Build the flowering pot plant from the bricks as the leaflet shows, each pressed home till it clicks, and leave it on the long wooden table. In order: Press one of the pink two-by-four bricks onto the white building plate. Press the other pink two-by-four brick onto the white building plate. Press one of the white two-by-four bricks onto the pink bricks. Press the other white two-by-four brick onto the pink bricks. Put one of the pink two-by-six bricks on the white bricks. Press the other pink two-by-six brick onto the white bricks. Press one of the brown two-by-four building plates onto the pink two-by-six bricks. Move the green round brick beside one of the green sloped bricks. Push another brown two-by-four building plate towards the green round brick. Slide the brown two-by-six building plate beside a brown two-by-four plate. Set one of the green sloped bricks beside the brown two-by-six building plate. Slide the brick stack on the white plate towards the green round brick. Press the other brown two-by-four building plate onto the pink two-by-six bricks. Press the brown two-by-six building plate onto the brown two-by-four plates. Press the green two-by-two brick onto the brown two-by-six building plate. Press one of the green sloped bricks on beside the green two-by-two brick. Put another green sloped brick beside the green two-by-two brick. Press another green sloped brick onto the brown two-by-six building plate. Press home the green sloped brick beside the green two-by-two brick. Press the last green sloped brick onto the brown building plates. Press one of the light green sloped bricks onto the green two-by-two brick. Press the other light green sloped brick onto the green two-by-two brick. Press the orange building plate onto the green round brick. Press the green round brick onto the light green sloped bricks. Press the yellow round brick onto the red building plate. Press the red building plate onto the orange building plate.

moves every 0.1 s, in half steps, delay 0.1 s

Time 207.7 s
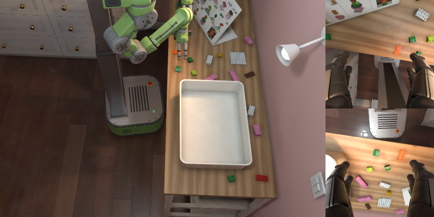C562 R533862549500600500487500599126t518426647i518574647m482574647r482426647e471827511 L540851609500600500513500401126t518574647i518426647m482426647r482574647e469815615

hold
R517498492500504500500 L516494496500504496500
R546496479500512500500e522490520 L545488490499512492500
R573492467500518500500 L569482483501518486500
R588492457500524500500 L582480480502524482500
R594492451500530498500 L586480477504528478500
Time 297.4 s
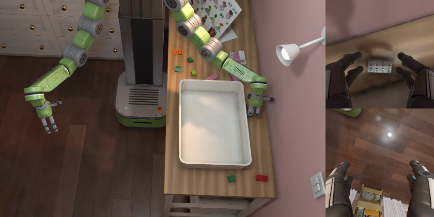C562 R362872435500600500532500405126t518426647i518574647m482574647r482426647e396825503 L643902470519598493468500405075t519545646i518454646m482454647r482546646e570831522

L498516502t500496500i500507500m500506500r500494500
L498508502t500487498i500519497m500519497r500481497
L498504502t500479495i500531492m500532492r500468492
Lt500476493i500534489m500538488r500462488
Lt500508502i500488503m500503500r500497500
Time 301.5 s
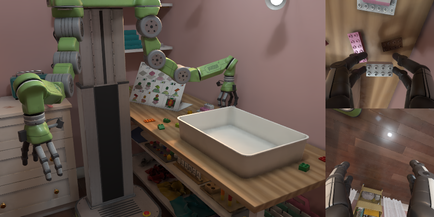C518 R403617465500600500576500435126t518426647i518574647m482574647r482426647e397569541 L592637687498600495576505565053t519535647i518466646m482463647r482537647e521584666

L443488514500432513500r500477495
L440486510501432512500
L440484512502432514500m500524495r500476495
Re501502498 L444486527504434515500e478486505
Re501504498 L449490540504436515500m500525495r500475495e482474510
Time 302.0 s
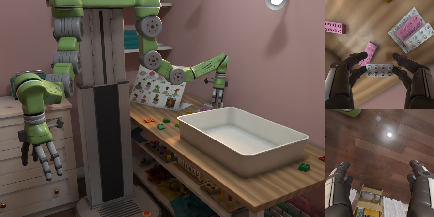C518 R402617465500600500576500435126t518426647i518574647m482574647r482426647e397569541 L576633691490599493520509598053t519535647i518466646m482463647r482537647e513586667

L450490552504436515500
L452492557505438513500r500474494
L453498560507442514500m500526494
L454504556507448514500
L466514546505462509500m500527494r500473494
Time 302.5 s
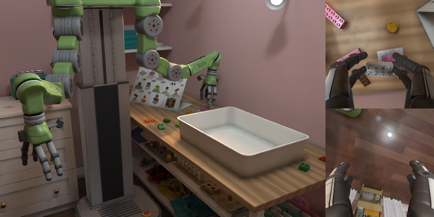C518 R402617465500600500576500435126t518426647i518574647m482574647r482426647e397570541 L563632705483598490463503593053t519535647i518466646m482463647r482537647e510582671

L477524531504478506500
L488518517503490503500m500528494
Lr500472493
Lm500528493
Lm500529493r500471493
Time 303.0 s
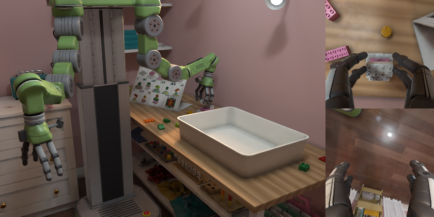C518 R403617465500600500576500435126t518426647i518574647m482574647r482426647e397570541 L559636711481598489449499586053t519535647i518466646m482463647r482537647e509584673

L497502501
L497514503499500497500
L498526504m500530492r500470492e495510497
L499526502499502497500e496506498
L498520499r500469492
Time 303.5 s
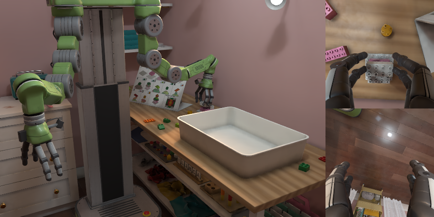C518 R402617465500600500576500435126t518426647i518574647m482574647r482426647e397570541 L559639711482598489449500586053t519535647i518466646m482463647r482537647e508585673

L497514501m500531492
L499508502
Lr500468492
Lm500532491
Lr500468491
Lr500467491
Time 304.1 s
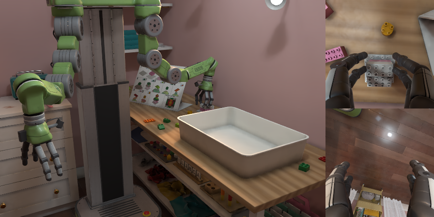C518 R403617465500600500576500435126t518426647i518574647m482574647r482426647e397570541 L559642711482598489450501586053t519535647i518466646m482463647r482537647e508586673

Lm500533491
L499500502
L501500503501498503500m500533490
L501500503m500534490r500466490
L501502503
L499504502r500465490
L497504501m500535489
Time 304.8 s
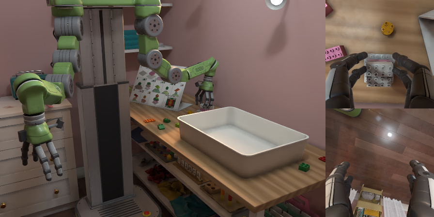C518 R403617465500600500576500435126t518426647i518574647m482574647r482426647e397570541 L560643711481598489449500586053t519535647i518466646m482463647r482537647e509586673

L497508501
L497510501
L497516501m500536489r500464489
L497522501
L497526501m500536489
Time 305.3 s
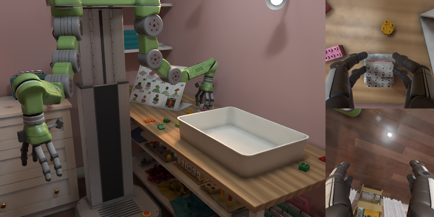C518 R402617465500600500576500435126t518426647i518574647m482574647r482426647e397570541 L560644711482598490449500586053t519535647i518466646m482464646r482537646e509587673

L497530501r500463489
L497530501497500503500m500537489
L497522501
L496512498m500538489
L496504498r500463489
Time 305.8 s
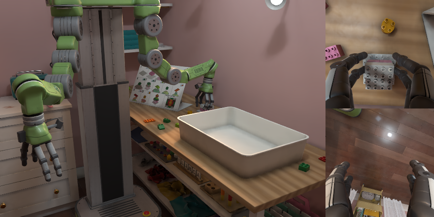C518 R402617465500600500576500435126t518426647i518574647m482574647r482426647e397570541 L560646711483598490449500586053t519535647i518466646m482463646r482536646e508588673

L498498499
L497492501m500539488r500462489
hold
L497494501r500462488
hold
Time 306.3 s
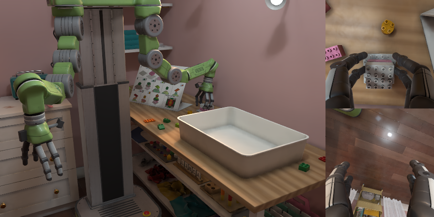C518 R403617465500600500576500435126t518426647i518574647m482574647r482426647e397570541 L560644711482598489449500586053t519535647i518466646m482464646r482537647e509587674

hold
Lr500461488
hold
L499498502
L497494501r500461487
L497494501
L497496501501500498500
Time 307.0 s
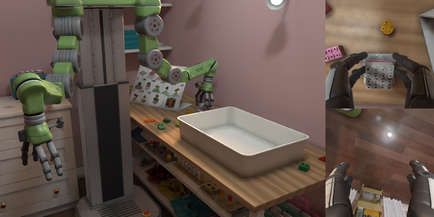C518 R403617465500600500576500435126t518426647i518574647m482574647r482426647e397570541 L559644711481598489449500586053t519535647i518466646m482464646r482537647e509587674

L498500499505500494500
L496502498507500490500
Lm500539487
L497500501502500496500
L499500502
